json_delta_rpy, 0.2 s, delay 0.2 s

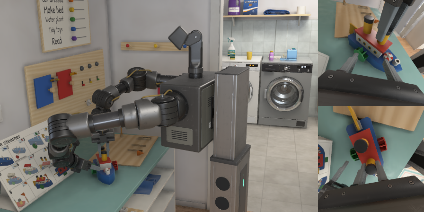R 495 99 115, -1 0 -100, -76 -65 0, 27. L 525 160 68, -13 -84 -53, -99 15 0, 72. Base. Camera -526 1385 792, 46 -85 -26, -88 -48 -2

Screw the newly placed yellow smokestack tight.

{"right": {"position": {"x": 0.7, "y": 0.3, "z": 0.0}, "rotation": {"roll": 0.0, "pitch": -0.1, "yaw": -10.7}, "grip": 0.00}}
